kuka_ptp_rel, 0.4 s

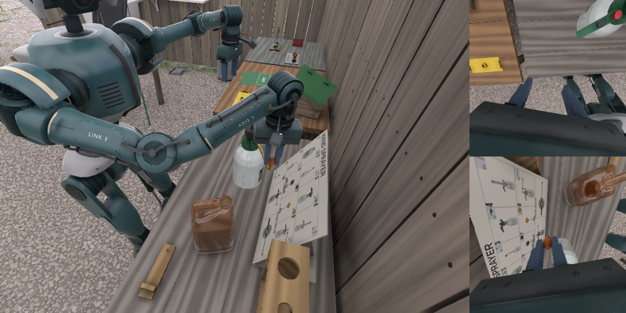R joints 77 1 -45 53 49 -115 112, 588 -69 304, 0 -1 -100, -97 -26 0, 17. L joints 93 74 -74 119 -79 107 -150, 359 326 345, -2 1 -100, -30 -96 0, 59. Torso joints 438. Base. Camera 594 -553 746, -16 72 -68, 97 25 3

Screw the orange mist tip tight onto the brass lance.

R: GRIP(0.0)
